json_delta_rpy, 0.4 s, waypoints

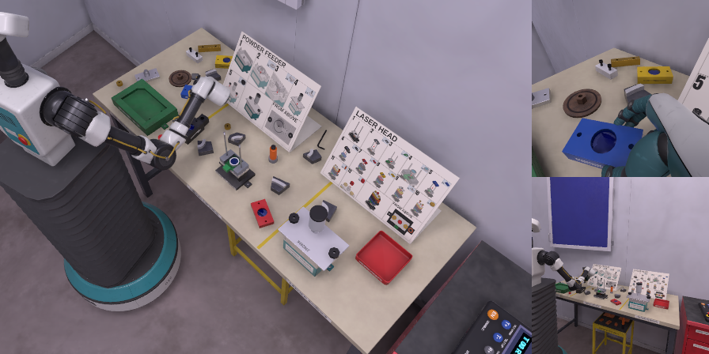R 534 -215 78, -15 62 -77, 97 24 0, 50, tips 14 14 124, 24 79 125, 6 80 125, -10 41 57, -22 41 52. Base. Camera -490 -1140 1503, 47 28 -84, 51 -86 0

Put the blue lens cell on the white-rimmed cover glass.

{"arm": {"position": {"x": 2.8, "y": -19.8, "z": 96.6}, "rotation": {"roll": -0.6, "pitch": -0.1, "yaw": 1.0}, "grip": 0.37, "thumb": {"thumb_x": 3.3, "thumb_y": 33.2, "thumb_z": -8.2}, "index": {"index_x": -1.9, "index_y": -17.1, "index_z": -3.0}, "middle": {"middle_x": -0.4, "middle_y": -17.4, "middle_z": -4.3}, "ring": {"ring_x": -1.0, "ring_y": 1.0, "ring_z": -1.0}, "little": {"little_x": 0.7, "little_y": -0.8, "little_z": 0.5}}, "base": {"forward": 0.5, "left": -0.6, "turn_left": 0.0}}
